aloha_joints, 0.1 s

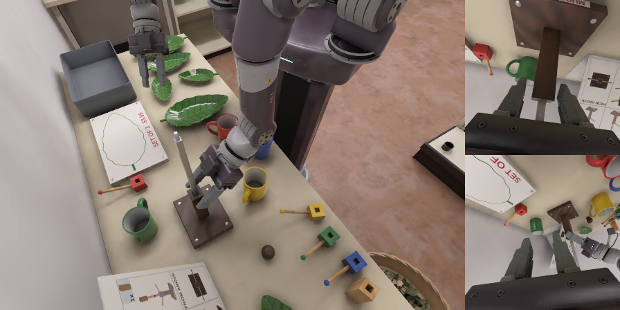R joints 34 27 25 132 -74 -46 -5, 367 -207 236, 50 50 -71, -70 71 1, 35. L joints -10 48 28 108 -10 -49 -1, 504 84 138, 67 -24 -70, 34 94 0, 52. Torso joints 853. Base. Camera 644 333 694, -42 -38 -82, -65 76 -2
[-0.168, 0.835, 0.492, 1.880, -0.170, -0.859, -0.011, 0.56, 0.587, 0.474, 0.441, 2.305, -1.298, -0.803, -0.091, 0.37, 0.853, 0.000, 0.000, 0.000]

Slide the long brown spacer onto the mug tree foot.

[-0.168, 0.833, 0.491, 1.879, -0.172, -0.857, -0.009, 0.57, 0.587, 0.473, 0.441, 2.305, -1.297, -0.803, -0.091, 0.37, 0.853, 0.000, 0.000, 0.000]
